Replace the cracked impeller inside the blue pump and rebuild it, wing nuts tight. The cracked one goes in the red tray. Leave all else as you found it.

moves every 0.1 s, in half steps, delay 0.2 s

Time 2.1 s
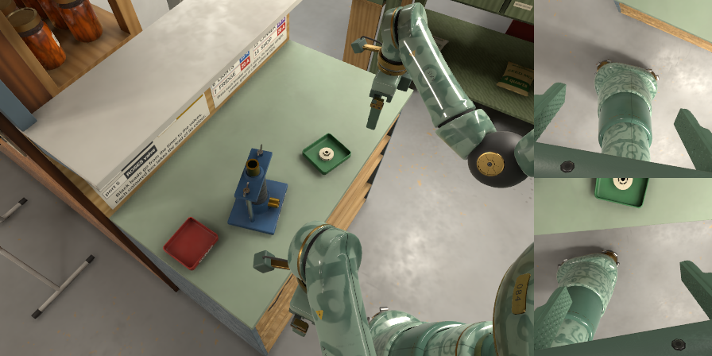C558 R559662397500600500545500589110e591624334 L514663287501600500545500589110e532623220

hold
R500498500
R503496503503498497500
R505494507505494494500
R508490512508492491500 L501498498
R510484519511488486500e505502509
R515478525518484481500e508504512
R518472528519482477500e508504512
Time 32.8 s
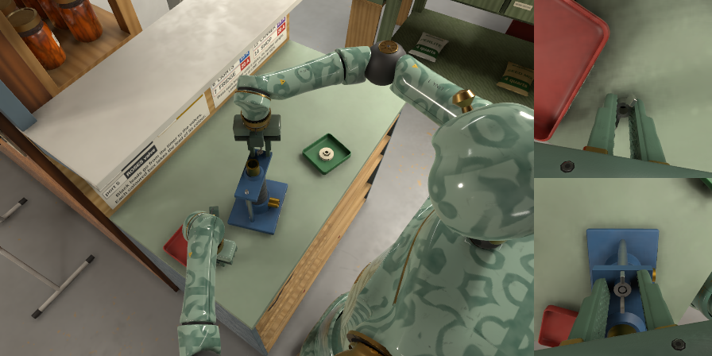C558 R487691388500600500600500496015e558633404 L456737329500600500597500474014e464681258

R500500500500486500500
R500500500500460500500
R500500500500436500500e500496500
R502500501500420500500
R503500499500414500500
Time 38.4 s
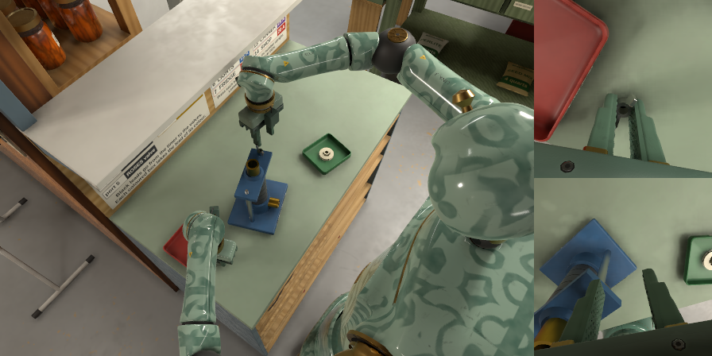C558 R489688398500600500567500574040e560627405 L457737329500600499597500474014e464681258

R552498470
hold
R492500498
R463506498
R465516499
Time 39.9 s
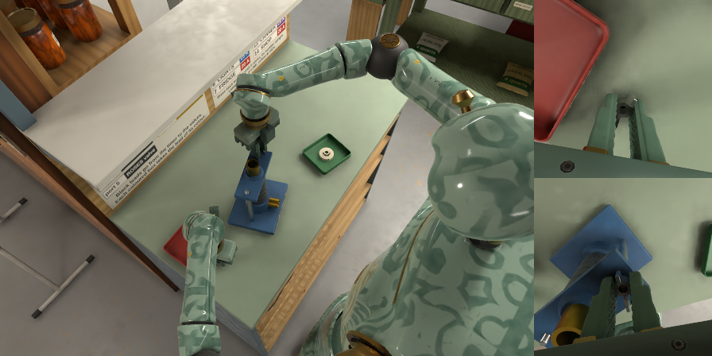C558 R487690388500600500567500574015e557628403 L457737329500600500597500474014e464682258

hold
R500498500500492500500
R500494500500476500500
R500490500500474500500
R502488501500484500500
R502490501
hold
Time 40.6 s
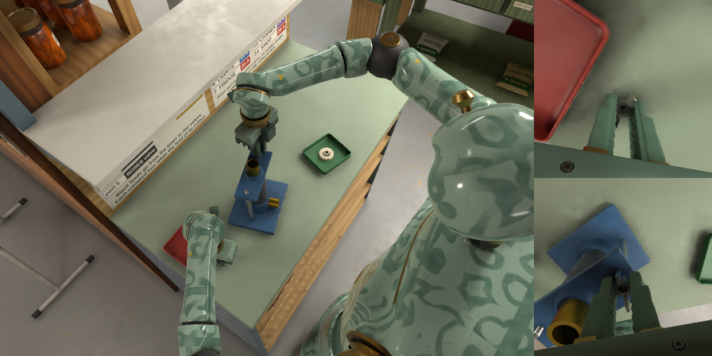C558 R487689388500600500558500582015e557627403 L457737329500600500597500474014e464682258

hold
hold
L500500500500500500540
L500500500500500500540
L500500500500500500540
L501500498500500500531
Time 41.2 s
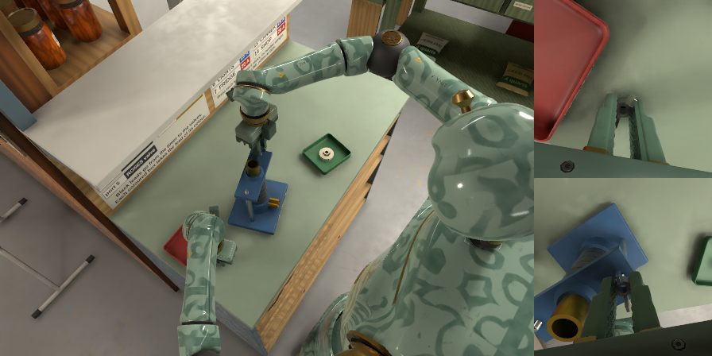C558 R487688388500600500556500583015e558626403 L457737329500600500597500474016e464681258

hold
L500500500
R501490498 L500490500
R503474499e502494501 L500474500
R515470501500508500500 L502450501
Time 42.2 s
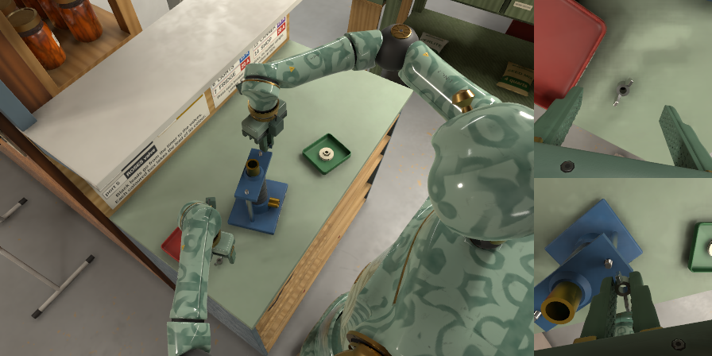C558 R491684389499600501563500577015e563626407 L457725329500600500597500474078e459675258

R568582502500542500500 L534414559
R561588503500542500500 L540422564
R552592503500540500500 L544432570
R546596502500538500500 L548442576e521456586
R533594500500530500500 L549448582e531460588
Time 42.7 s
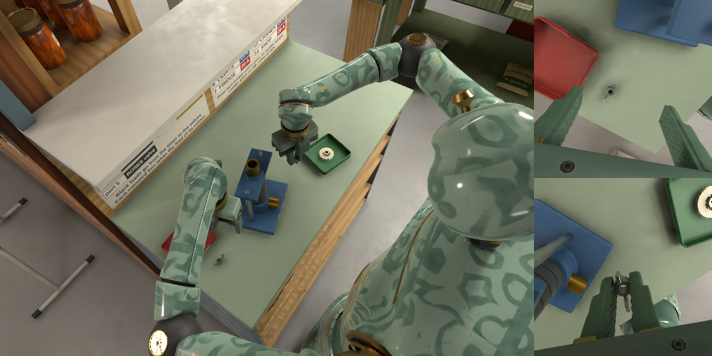C558 R511705390500600500589500546015e578639414 L464700342500600500596500474078e455660273

R520586501500518500500 L551450582e538460587
R509574500500508500500 L548450579502500501500e543458581
R503560499 L546454575e548460574
R500546500 L537462560e544468561
R501534498 L527474544
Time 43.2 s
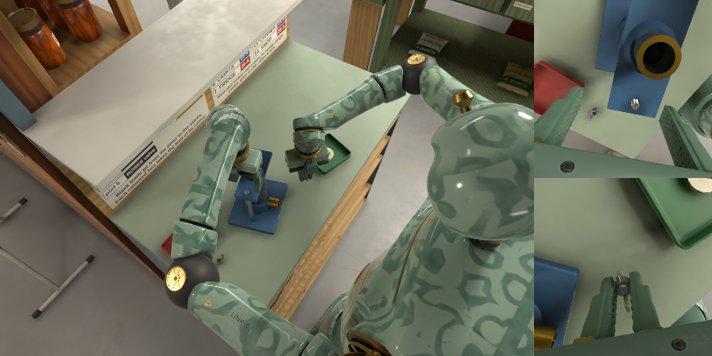C558 R518728390500600500597500526015e583652414 L476686363500600499596499474078e463648295

R501522498 L515486525
L506492510
L502498501
hold
hold
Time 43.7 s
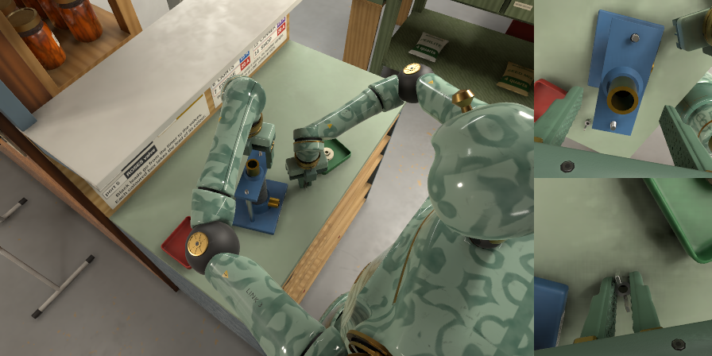C558 R518736390500600500597500525015e583657412 L483680373500600500596500474078e471643305

hold
L499512497
L499526497
L501542498
L500550500
L500548500
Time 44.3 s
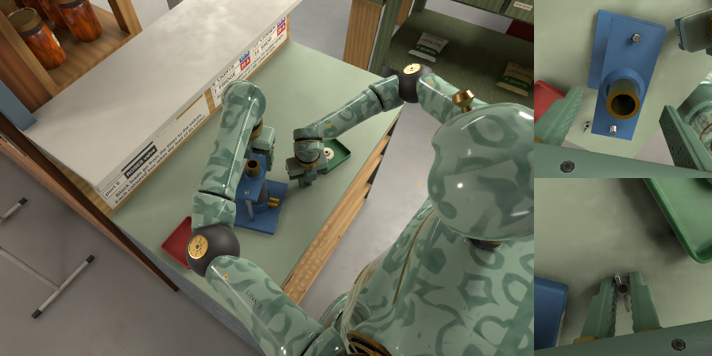C558 R518736390500600500597500526015e583657412 L482683373500600500596500474078e471645304

L501538498
L501528498
L501522498
L502512501
hold
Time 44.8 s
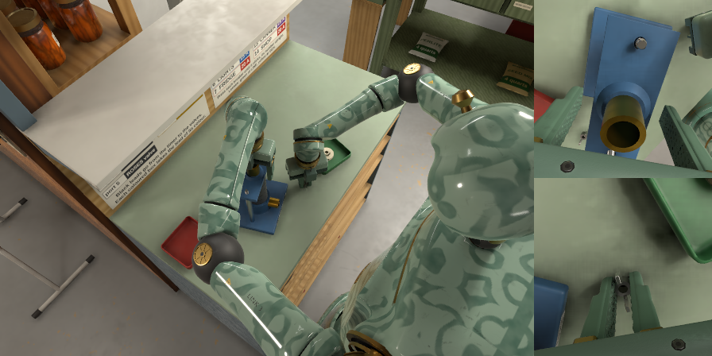C558 R518736390500600500597500526015e583657412 L482694373500600500596500474078e472652303

hold
hold
R500500500500500500540 L499498497500500500460
R500500500500500500540 L499498497500500500460
R500500500500500500540 L500498500500500500460
R501498498500500500522 L500498500500500500490
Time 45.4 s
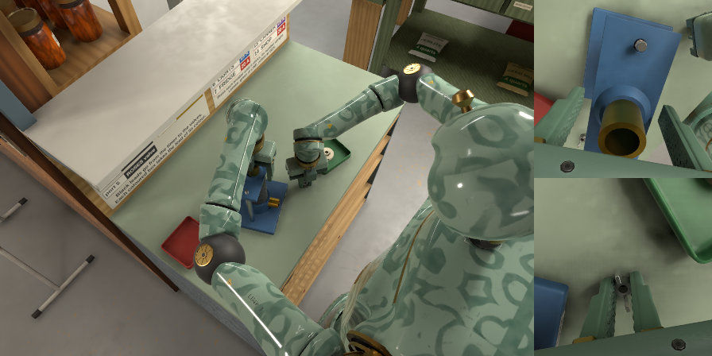C558 R518736390500600500597500525029e583657412 L483695373500600500596500474060e472653303

L500498500500500500490
L500498500500500500490
R500500500 L500490500
L500472500
L501448498
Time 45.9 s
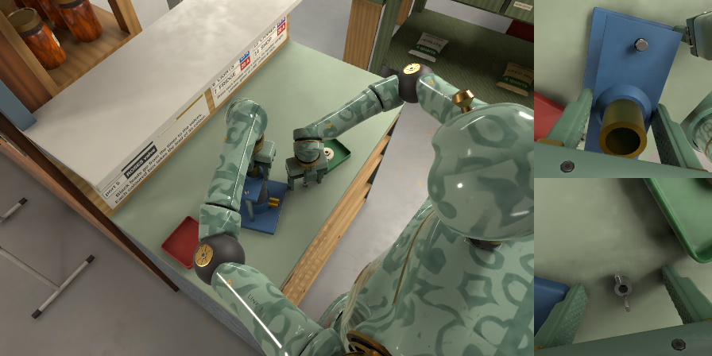C558 R518736390500600500597500525076e583657412 L482695373500600500596500474058e472653303

L503430499
L511428483
L526448455e470476474
L538476425e456494452
L545496406500500500500
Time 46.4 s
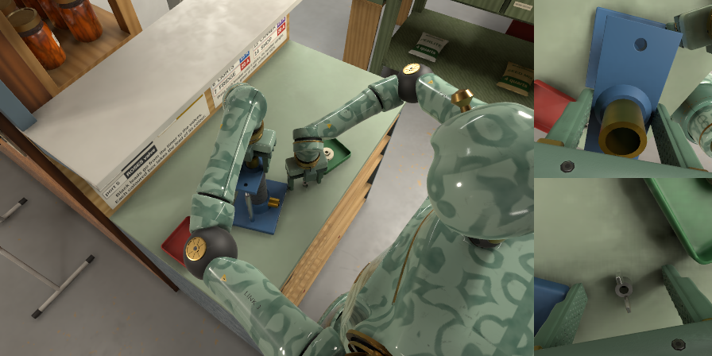C558 R518736390500600500597500525076e583657412 L484683371500600500596500474058e470645303

R501490498 L539514401
R501472498 L526536404
R498444499500502500500 L507562417e473554431
R495418497500504500500 L487580430e486574433
R487400494500508500500 L478588440
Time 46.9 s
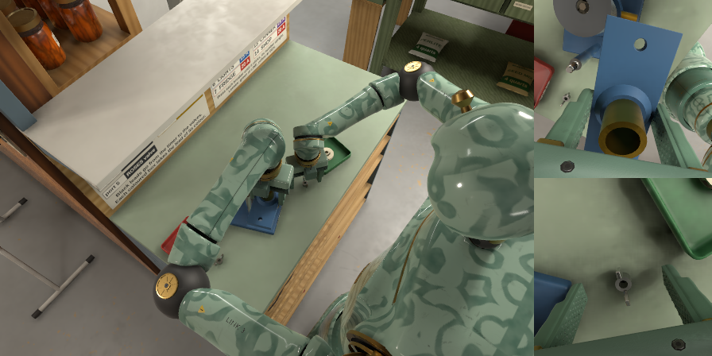C558 R518732390500600500597500525076e583656413 L492687348500600501596501474058e459647289

R481394489500512500500 L473590445
R472392484500518500500 L474588448
R467392482501522498500 L474588448
R463394480501524498500 L477588451e522570431
R460394481500524500500 L480586459e529566441
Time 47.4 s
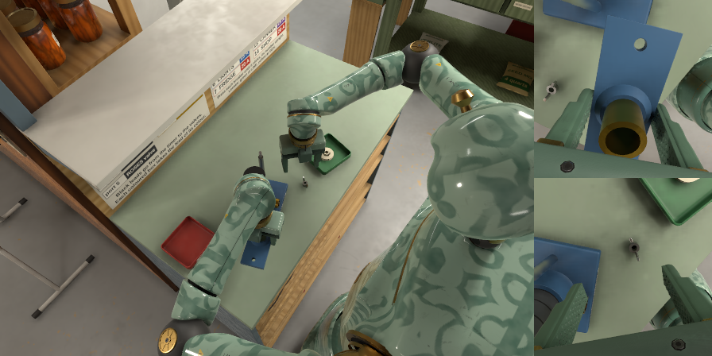C558 R513706388500600500599500514076e581643415 L486712334500600500596500474058e457667270

R459396480500524500500 L486578473e528552456
R455398478500524500500 L494562488e523536476
R442420472500526500500 L501546498e519524489
R423458463500528500500 L502532501e513516495
R414500458500526500500 L502518501e507508499
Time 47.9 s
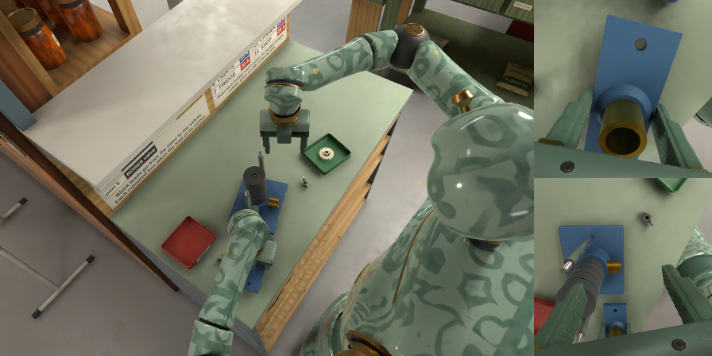C558 R502680383500600500600500492076e570629411 L482733326500600500596500473058e464682257

R419534461500522500500
R442550472499514502500
R471550486501506503500
R493536497501502503500
R500518500
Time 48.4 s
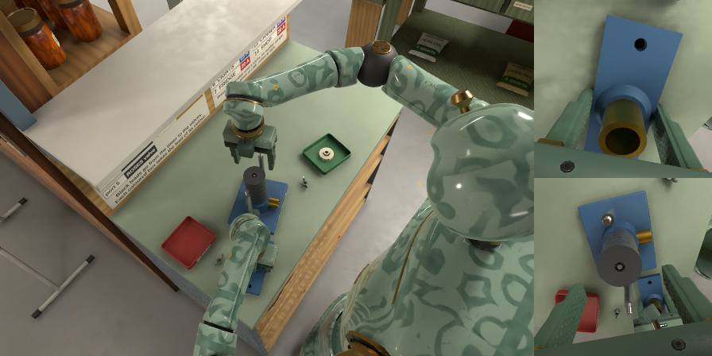C558 R483683374501600500597499474076e552629399 L482737326500600500596500473058e466684256

hold
hold
hold
R503514499
R501532498
R501546498e501536498
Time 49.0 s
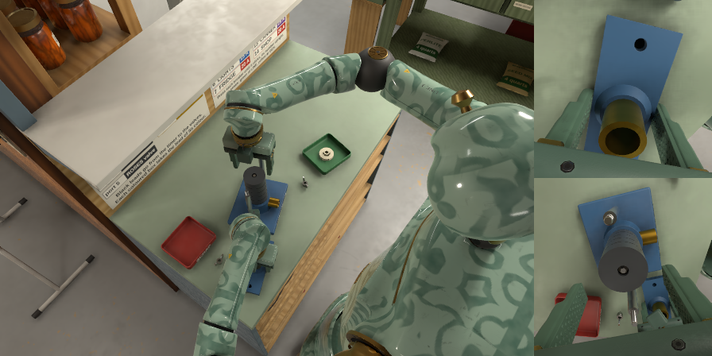C558 R483687374500600500596500473076e551632398 L482737326500600500596500473058e466684256

R501548498
R503540499
R503528499
R502514501
R500504500
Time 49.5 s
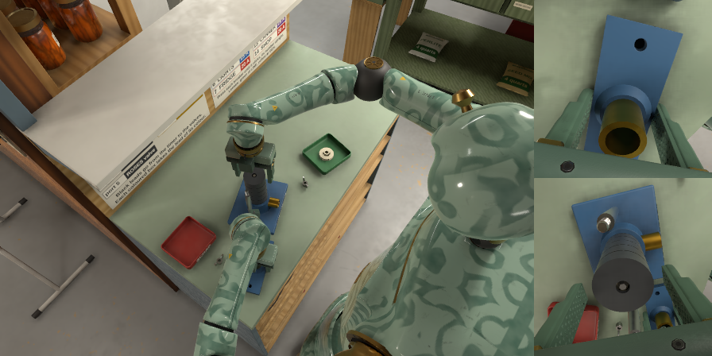C558 R483697373500600500596500473076e551639398 L482737326500600500596500473058e466684256

hold
hold
R503498499500500500476 L501502498500500500518
hold
hold
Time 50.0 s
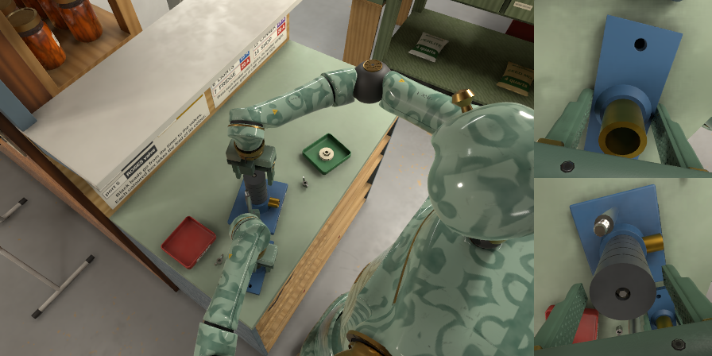C558 R483699374500600500596500473076e551641398 L482737326500600500596500473060e466684256

R500500500
R500490500
R500474500500500500493
R500452500
R502430501
R514422509500504500504
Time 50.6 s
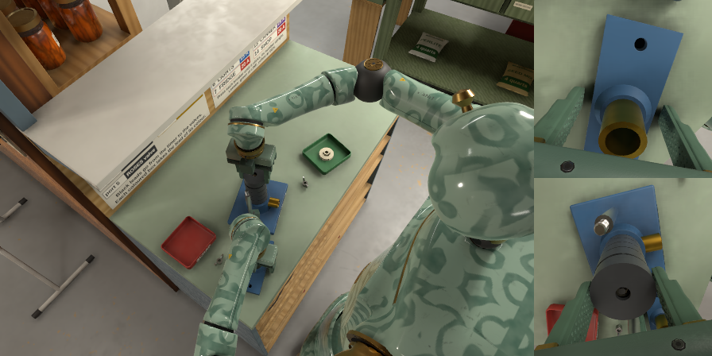C558 R483697374500600500596500473057e551639398 L482737326500600500596500473076e466684256

R530428521500508500500
R551450538500514500500 L500492500
R567476555498518499500e566494547 L500476500
R569510564499522497500e569518546 L501450503
R555544566499524497500e560534536 L501424507
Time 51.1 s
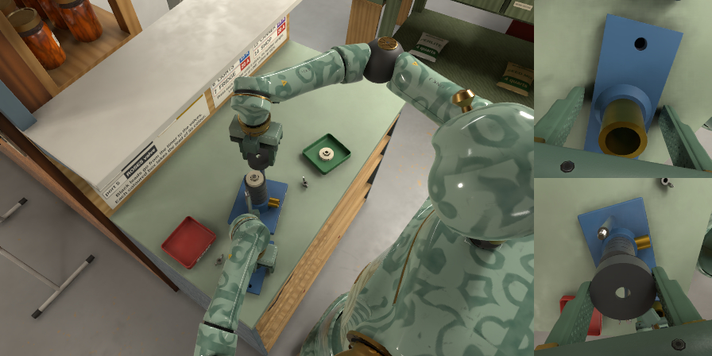C558 R488681378499600500595501468057e557629403 L482737326500600500596500474076e466684256

R530572561501526498500 L500414522
R505588554502524501500 L500414547
R493596548502522501500 L501422567
R489596546502522501500 L501428580
R488598543500522500500 L503434586e508454588
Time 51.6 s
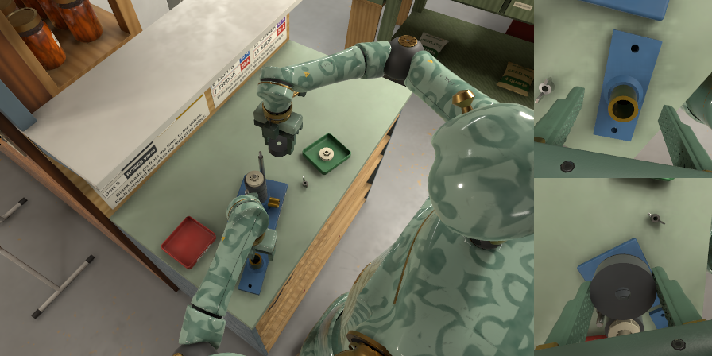C558 R499693394500600500586499449057e569638411 L482719331500600500596500474076e460674263

R488598543500520500500 L502438588e517456588
R488596543501520503500 L502438588e524454585
R489592541501520503500 L502436588e527450582
R492582530502514501500 L504438584e533450578
R494566513502508501500 L502442579e538452574
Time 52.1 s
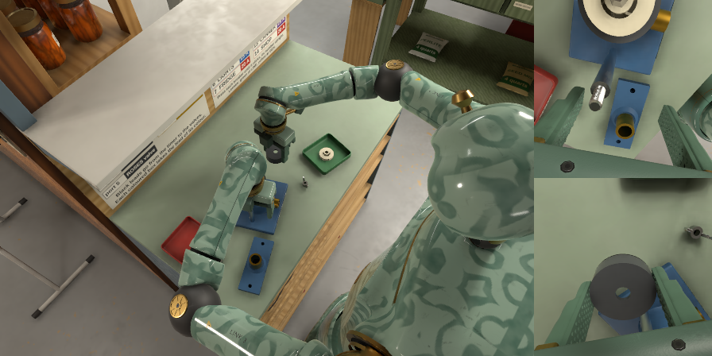C558 R496718405501600499575499434057e567651407 L482702353500600499596500474076e462661286

R496548503 L502452565
R500534500 L502466546
R500522500 L500480527
L499492511
hold
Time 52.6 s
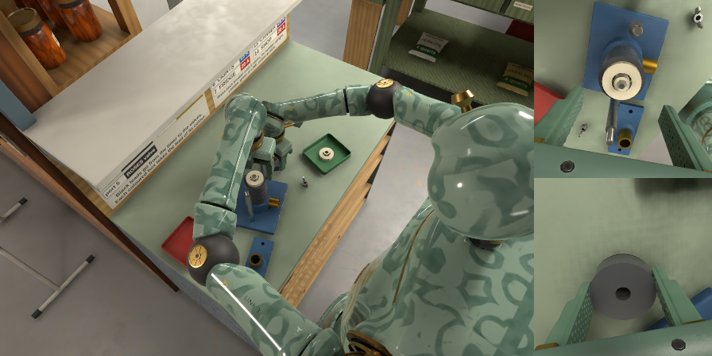C558 R495734410500600500570500428057e565660403 L483689372500600499596499474076e471650303

hold
hold
hold
L500516500500500500486
L498534499
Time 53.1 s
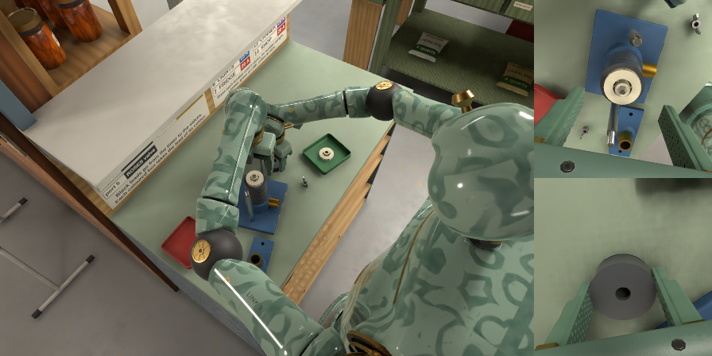C558 R495735410500600500570500428057e564661402 L483688373500600500596500474076e472649304

L500546500
L500548500
L501540498
L501530498
hold
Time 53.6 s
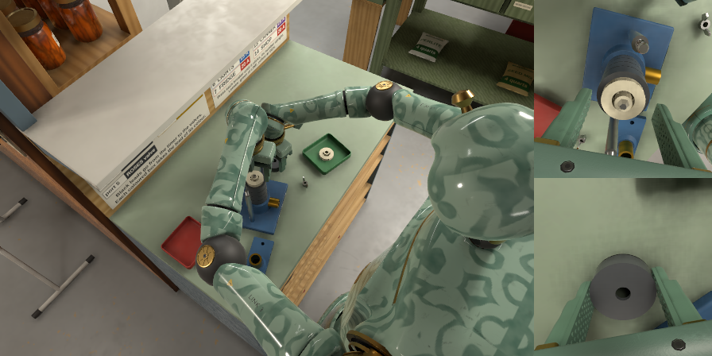C558 R495735410500600500570500428057e564661402 L483698373500600500596500474062e473655303

L500506500
L500500500
hold
R501502498500500500519 L501498498500500500460
L501498498500500500460
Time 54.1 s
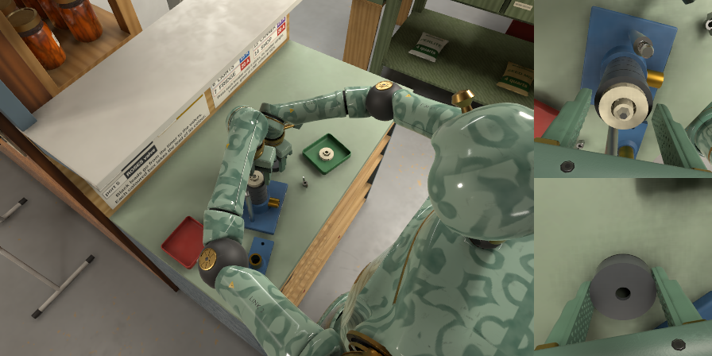C558 R495735410500600500570500428057e564661402 L482701373500600500596500474062e473657303

L500498500500500500460
L500498500500500500490
L500496500500500500490
L500480500500500500490
L500462500
L501440498
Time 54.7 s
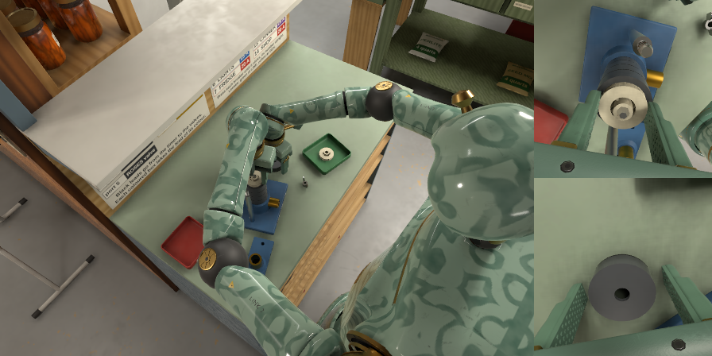C558 R495736409500600500570500428076e564661402 L482700373500600500596500474045e473657303

L502426496502502501500
L509430486499508502500e487462498
R501496498 L520454472497516501500
R500482500 L532486453500532500500
R499462497500498500500 L539520437500544500500
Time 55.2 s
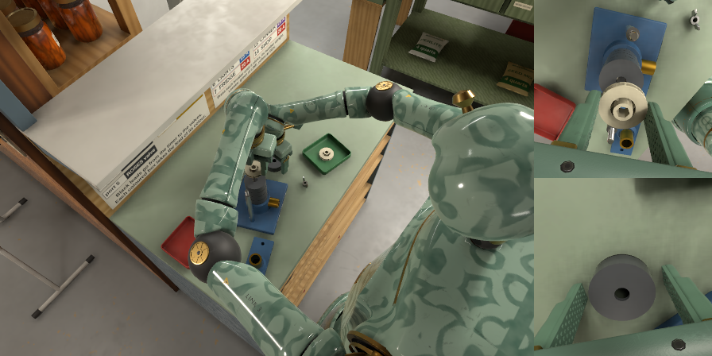C558 R495736409500600500570500428076e564661402 L484686371500600500595500470045e471649303

R493438481500492500500 L541558433498552499500
R489422463500486500500 L537586442498556499500e504588460
R483414447500478500500 L535600450498556499500e517604460
R479416434500472500500 L534600452498556499500
R476418426500470500500 L533598449499556502500e521582452
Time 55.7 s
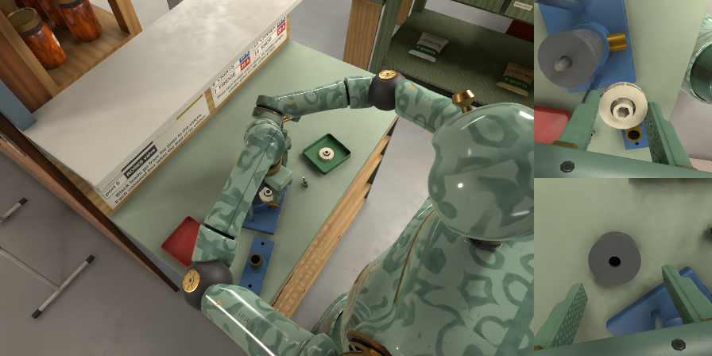C558 R493722405500600500575500433076e565655405 L493698357500600500575500434045e466659294

R476418426500470500500 L531598450500554500500e524576450
R476418426498470499500 L532596453500552500500e532576447
R478420427498470499500 L529590458500548500500e540574450
R478424431498472499500 L518576473500532500500e537558460
R481432438500474500500 L509562486e532540475
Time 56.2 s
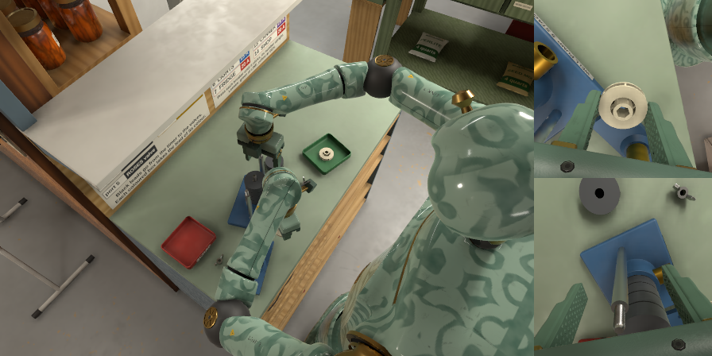C558 R487701386500600500590500456076e559643404 L501723345500600500535500406045e473682281

R485446453500480500500 L502546496e522526486
R489464468500486500500 L500532500e515516492
R494482484 L500516500e509508495
hold
hold
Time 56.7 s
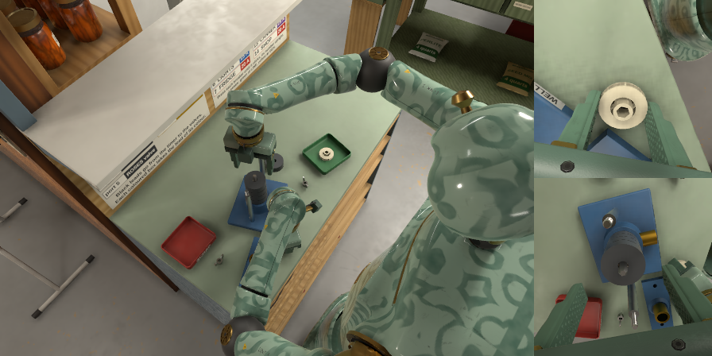C558 R483687374500600500596500473076e551633399 L503736342500600500526500403045e480692275

hold
R500514500
R500532500
R500550500
R500560500
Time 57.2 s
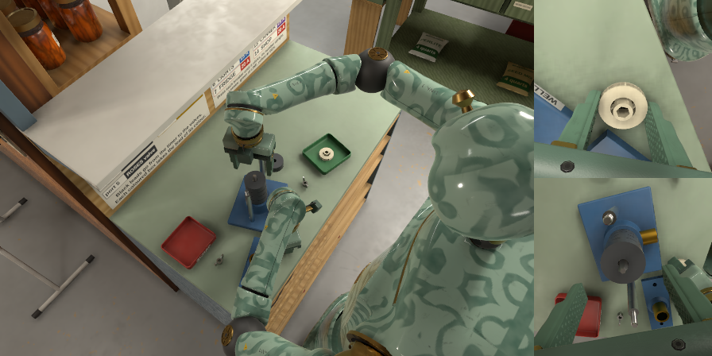C558 R483689374500600500596500473076e551633398 L503736342500600500526500403045e481692275

R501558498e500542496
R503548499
R503536499
R502526501
R500514500
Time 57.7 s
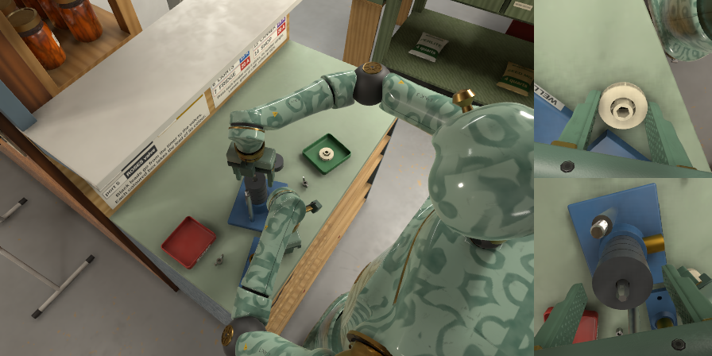C558 R483701373500600500596500473076e551642398 L503736342500600500526500403045e481692275

hold
hold
hold
R500498500500500500476 L500502500500502500517
hold
hold
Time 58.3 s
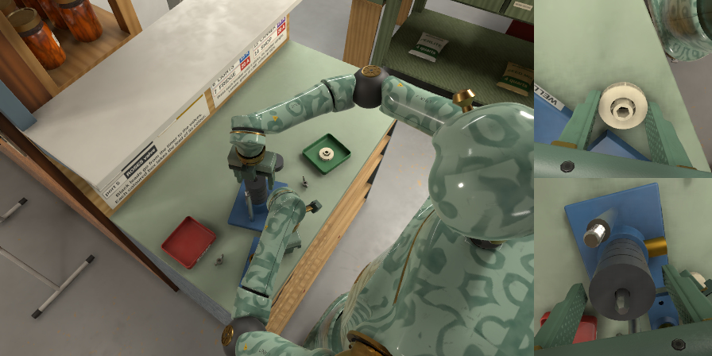C558 R483705374500600500596500473076e551644397 L503736342500600500526500403045e481692275

hold
R501490498
R501474498500500500493
R500450500
R500428500
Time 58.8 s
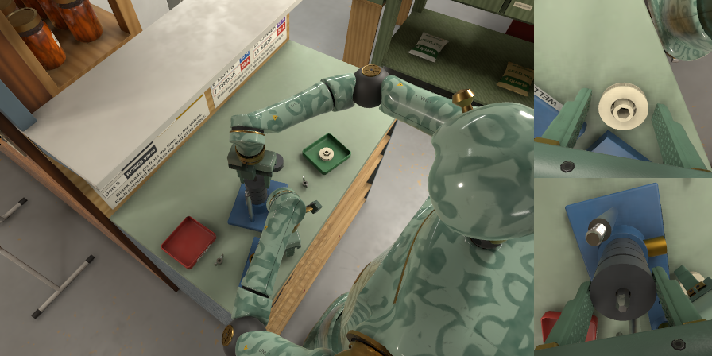C558 R483704374500600500596500473057e551644397 L503737343500600500525500403062e481692275

R501416503500500500504
R504412506
R512424526 L501488498
R523446553 L502470501500498500500
R533476578e542490533 L497446507499490502500
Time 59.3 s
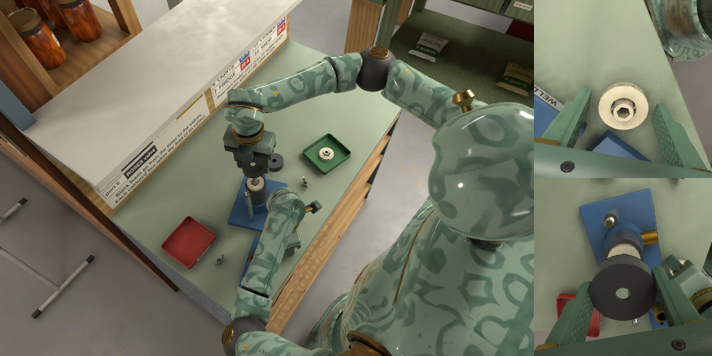C558 R483685375500600500596500473057e551633399 L503737342500600500525500403062e481692275

R539506590 L489422519499478502500
R539530594 L480406532500464500500
R537548589 L472400544501452498500
R536558586 L468400549500444500500e465414554
R535562584 L467400551500440500500e472410553
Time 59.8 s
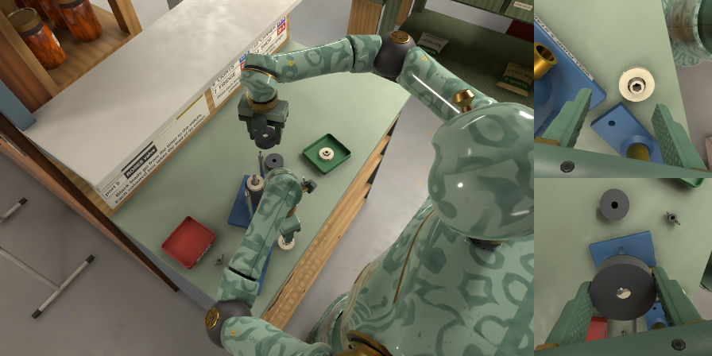C558 R492684396500600500596500473057e562630407 L500719347500600500543500410062e474683281

R535560584 L466402552500438500500e478408549
R535560584 L464404556500438500500e486406547
R533566578 L462418560500440500500
R530576568 L460440565501444498500
R522582551 L463464558501454498500
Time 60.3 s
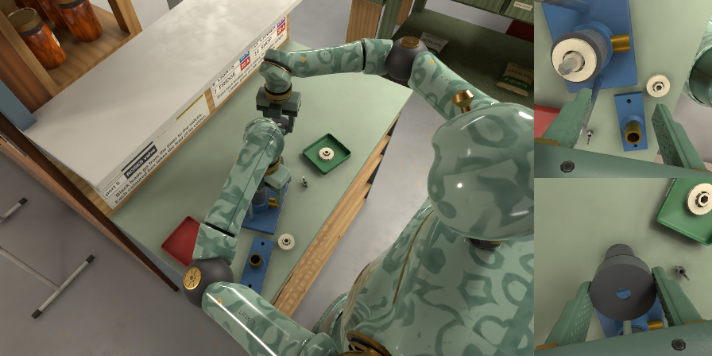C558 R501700418500600499596500473057e572638412 L490694361500600499584500445062e467659295

R512582530 L469484545502468501500
R506580512 L481496526502482501500
R501580503
R500574500
R501562498
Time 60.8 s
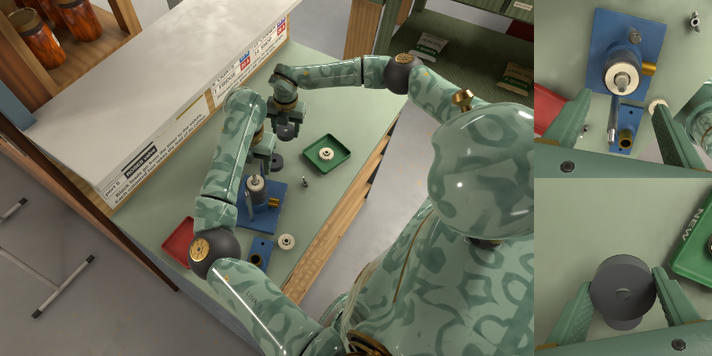C558 R505721427500600500596500473057e574648411 L483687373501600499596499474062e471648304

R501548498
R501536498
R501520498 L500500500
R501508498
hold
